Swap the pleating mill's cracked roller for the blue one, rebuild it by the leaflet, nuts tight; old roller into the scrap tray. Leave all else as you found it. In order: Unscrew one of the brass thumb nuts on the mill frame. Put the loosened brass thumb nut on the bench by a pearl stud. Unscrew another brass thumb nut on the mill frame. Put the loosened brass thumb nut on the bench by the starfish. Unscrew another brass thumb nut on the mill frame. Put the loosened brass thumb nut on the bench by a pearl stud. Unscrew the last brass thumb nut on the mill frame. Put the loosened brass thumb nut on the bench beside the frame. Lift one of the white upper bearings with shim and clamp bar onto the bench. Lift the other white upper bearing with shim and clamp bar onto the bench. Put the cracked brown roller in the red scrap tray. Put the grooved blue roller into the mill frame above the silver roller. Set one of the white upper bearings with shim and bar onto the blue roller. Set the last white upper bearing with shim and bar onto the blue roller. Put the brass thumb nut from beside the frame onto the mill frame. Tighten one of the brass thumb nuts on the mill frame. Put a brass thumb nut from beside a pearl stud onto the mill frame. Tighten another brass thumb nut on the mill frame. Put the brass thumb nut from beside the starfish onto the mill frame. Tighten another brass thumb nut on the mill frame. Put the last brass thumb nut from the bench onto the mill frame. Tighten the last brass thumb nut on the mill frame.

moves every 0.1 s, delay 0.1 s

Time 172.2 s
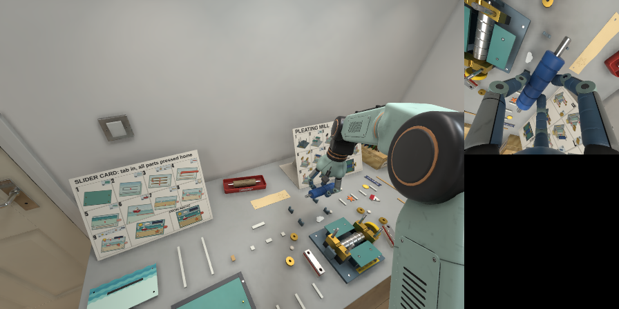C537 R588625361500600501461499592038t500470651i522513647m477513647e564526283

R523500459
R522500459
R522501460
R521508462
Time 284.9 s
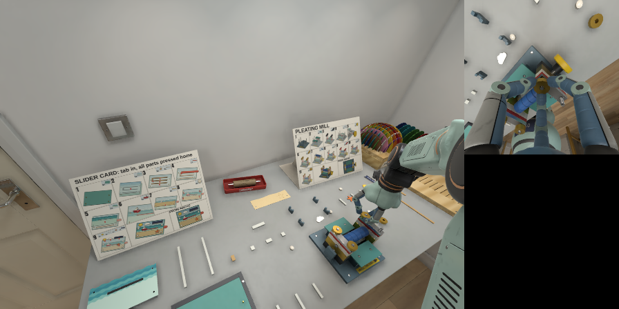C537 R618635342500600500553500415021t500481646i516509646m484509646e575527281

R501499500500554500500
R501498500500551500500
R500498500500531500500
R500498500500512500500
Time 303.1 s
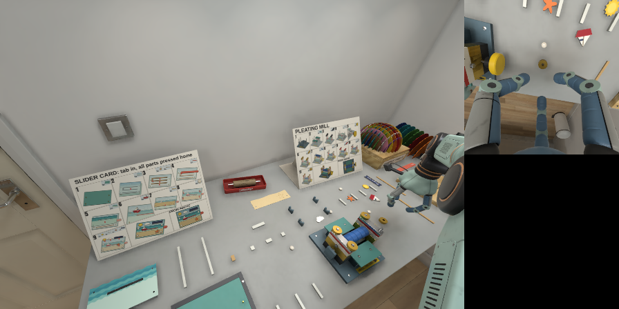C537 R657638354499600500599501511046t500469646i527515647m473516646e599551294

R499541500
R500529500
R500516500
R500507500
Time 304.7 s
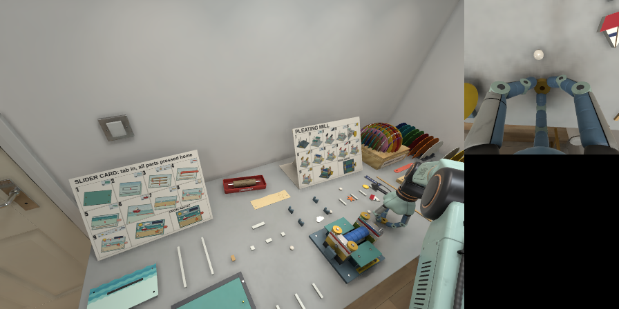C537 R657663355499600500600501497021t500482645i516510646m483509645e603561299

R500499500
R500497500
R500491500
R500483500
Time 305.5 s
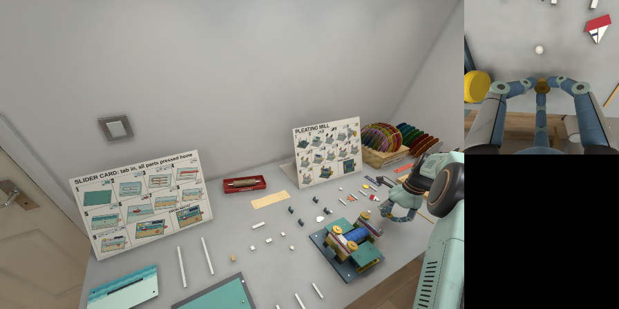C537 R657648355500600500600500497021t500482645i516510646m483508645e601554295

R496454497500490500500
R493460494500480500500
R489471491499466500500
R485481489499454500500
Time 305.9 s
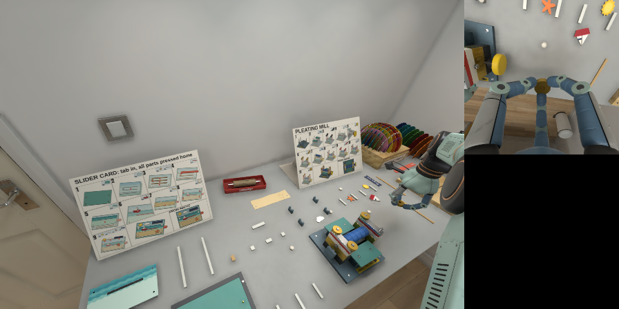C537 R655629353500600501598500519021t500482645i517509646m484509645e596545291

R482489487500447500500
R481494486500446500500
R481497485499447500500
R480499485499446500500
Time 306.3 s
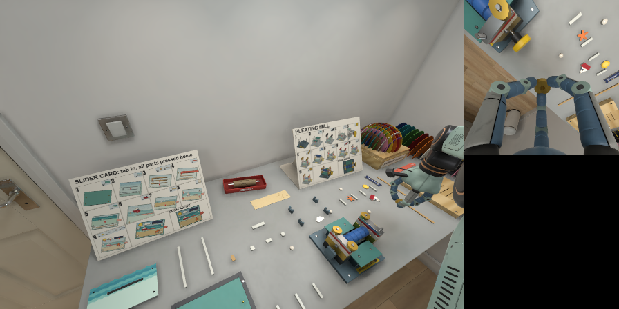C537 R648625348500600501565500576021t500482645i517509646m484509645e591538287

R480500485499446500500
R480500485500447500500
R480500484500447500500
R480500484499446500500
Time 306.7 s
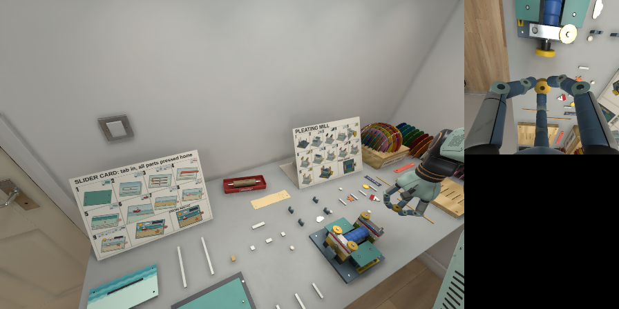C537 R640625341500600501490499600021t500482645i517509646m484509645e584531282

R480500485499447500500
R480500485500446500500
R480502484500447500500
R481505485499451500500
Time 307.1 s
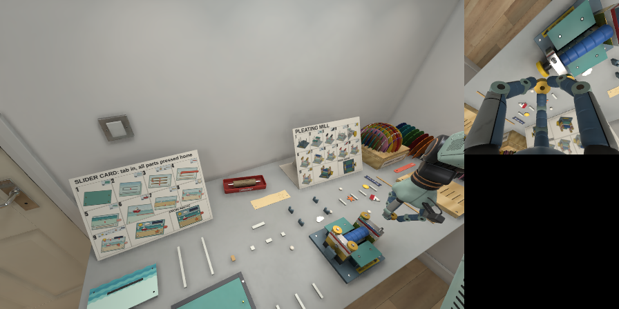C537 R631625334500600501421499562021t500482645i517509646m484509645e578525276

R484509489499465500500
R490511493500481500500
R495507496500493500500
hold
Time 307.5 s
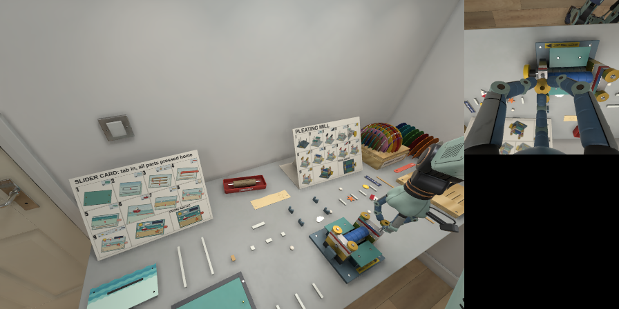C537 R624629329500600500401500513021t500482645i517509646m484509645e574522274

R500500500
R501500500500500500500
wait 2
R500501501
R501504501
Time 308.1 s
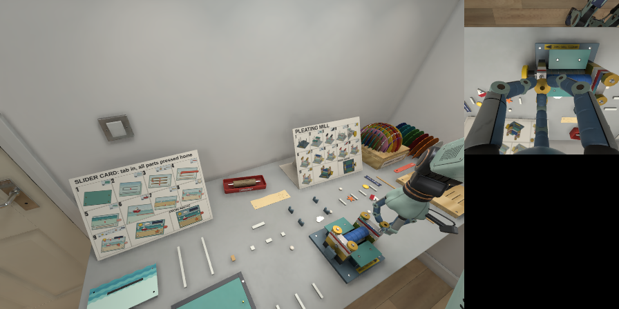C537 R624629329500600500401500512021t500482645i517509646m484509645e574522274

R501506501
R501507500
R500507500
R500508500
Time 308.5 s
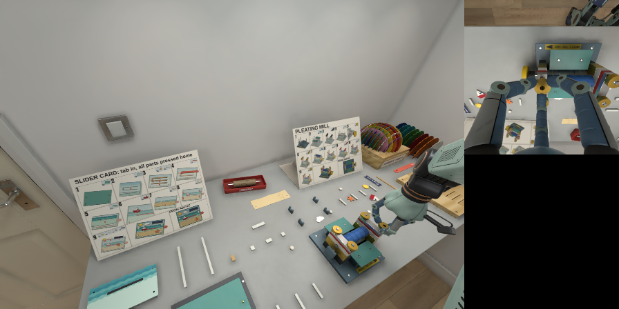C537 R624631329500600500401500512021t500482645i517509646m484509645e574523275

R500508500
R500506500i481490489m516492492
R500503500
hold
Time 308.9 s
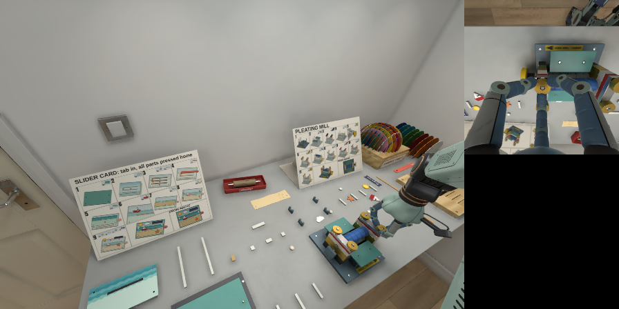C537 R624635329500600500401500512021t500482645i517509646m484509645e575524276

hold
R500501501500510500500
R500501501500521500500
R500501501500535500500
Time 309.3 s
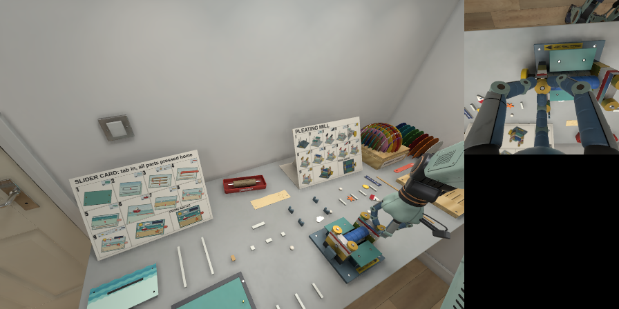C537 R624635329500600500402500522021t500482645i517509646m484510645e575524276

R500501501500546500500
R500501501500553500500
R500501501500554500500
R500501501501553500500i480492489m514491492
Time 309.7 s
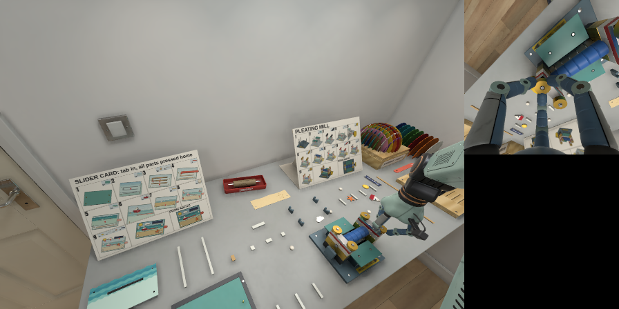C537 R624635329500600500438500579021t500482645i518508646m485510645e575524276

R501501501501553500500
R501501501500553501500
R501501501500553501500
R501501501500553500500
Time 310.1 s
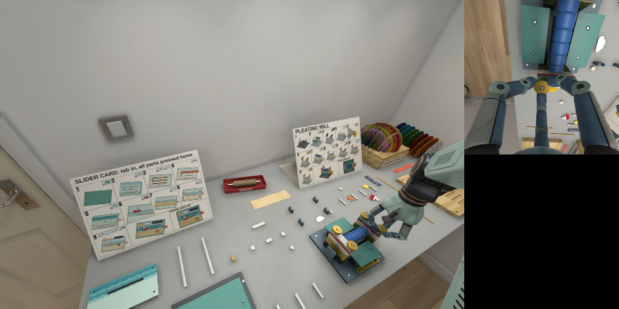C537 R624635329499600500512500599021t500481645i517508646m485509645e576524276

R501501501500553500500
R501501501501554500500
R501501501501554500500
R501501501500554500500i481493490
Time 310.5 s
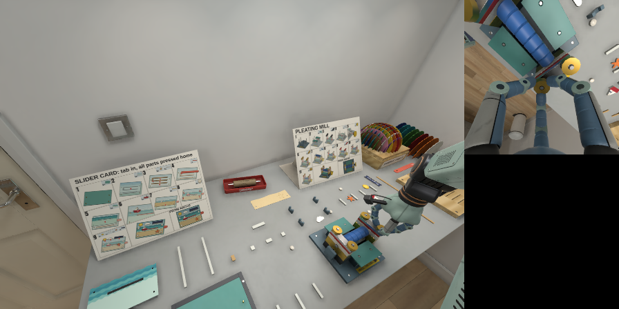C537 R624635329500600500585500553021t500481645i517508645m484508645e575524276

R502501501500553500500
R502501501500553500500
R502500501500553500500
R502501501500554500500
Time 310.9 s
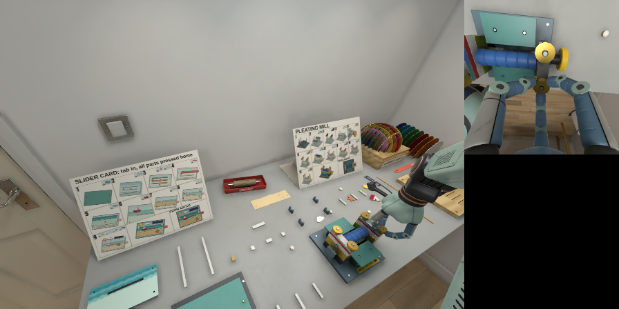C537 R624635329499600500599501487021t500481646i516508645m484508645e576524276

R501501501500554500500
R501500500500553500500
R502500500500553500500i483492491m517494492
R502500500500553499500
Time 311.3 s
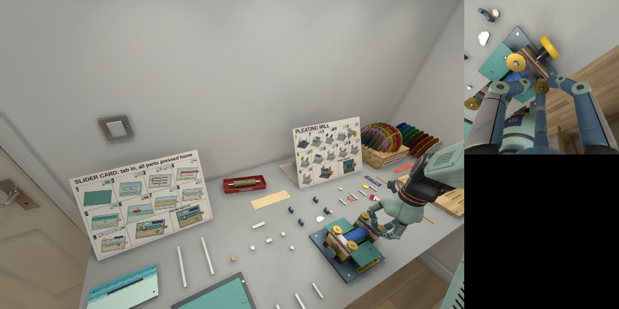C537 R624635329499600500552500415021t500481645i515509645m483508645e576524276

R501500500500553499500
R501501500501553500500
R501501500501550500500
R501500500500531500500
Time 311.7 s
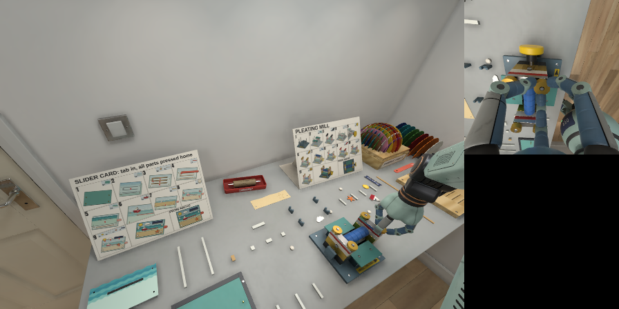C537 R624635329500600501478501403021t500482645i516509645m483509646e575524276

R501500500499511500500
hold
R501500500500500500500i483490490
Rt500509496i487493493m513494494
R500501500500499500500t500503499i495497498m505498498
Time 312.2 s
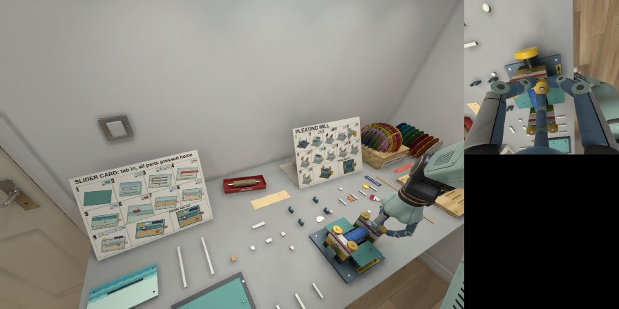C537 R624635329500600500468500405021t500482645i516509646m483509646e576524276

R500500499500498500500t500499500i501501500m499500500
R500500499500495500500t500497500i502502500m497502500
R500501499500489500500t500496500i503502500m497502500
R500501499500472500500
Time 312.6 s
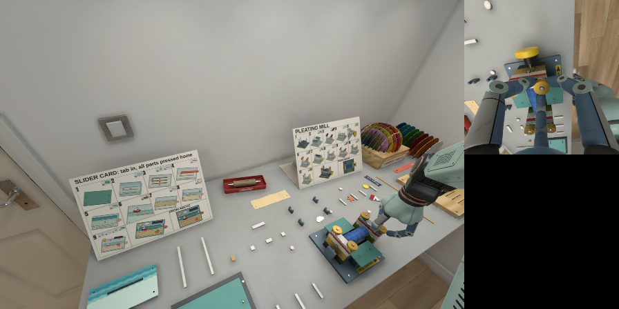C537 R624635329500600500474500404026t500479646i518511646m481510646e575524276

R500500500500456500500i503501500
R499499500500449499500t500498500i503501500m498502500
R499500500500448499500t500498501
R500500500500448500500t500497501i502501501
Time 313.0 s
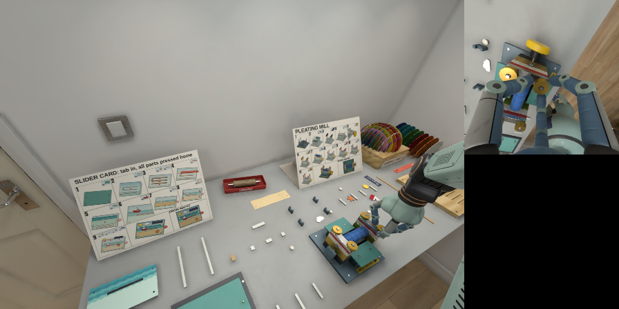C537 R624635329500600500537500407032t500476646i521512646m479512646e575524276

R501500500500447500500m499501501
R500500500500448500500
R500500500500447500500
R500500500500448500500
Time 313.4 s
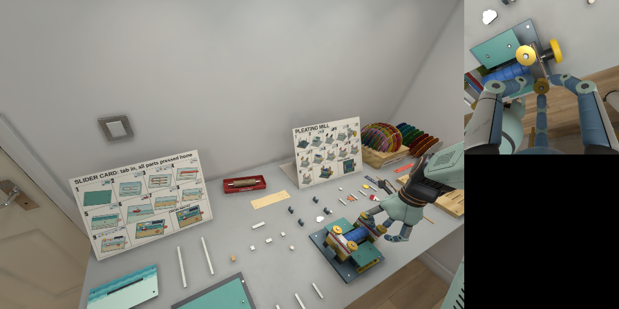C537 R624635329500600500592500461036t500474647i522513647m477513647e575524276

R500500500500447500500
R500500500500448500500
R500500500500447499500
R500500500500448499500
